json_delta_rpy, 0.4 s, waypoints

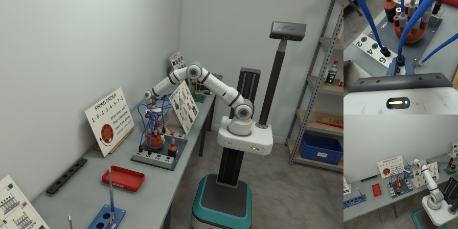R 204 -546 883, 54 41 -73, 60 -80 -1, 20. Base. Camera 1565 -61 1716, -86 -24 -45, -30 95 6

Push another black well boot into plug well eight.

{"arm": {"position": {"x": 2.0, "y": 1.4, "z": -22.9}, "rotation": {"roll": 0.0, "pitch": 0.7, "yaw": -0.4}, "grip": 0.00}, "base": {"forward": 0.1, "left": 0.0, "turn_left": 0.0}}
